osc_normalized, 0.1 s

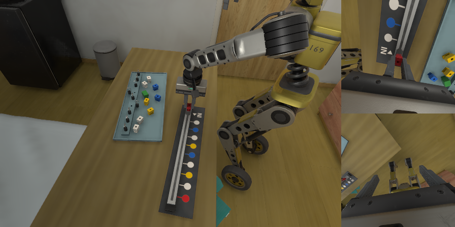R 341 -16 300, 0 0 -100, 0 -100 0, 110. L 252 455 57, 0 0 -100, 90 43 0, 17. Base. Camera -30 984 641, 39 -56 -73, -81 -59 1

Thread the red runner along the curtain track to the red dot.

[0.000, 0.000, 0.000, 0.000, 0.000, 0.000, -1.00, -0.002, 0.000, -0.006, -0.001, -0.001, -0.008, 1.00, 0.000, 0.000, 0.000]
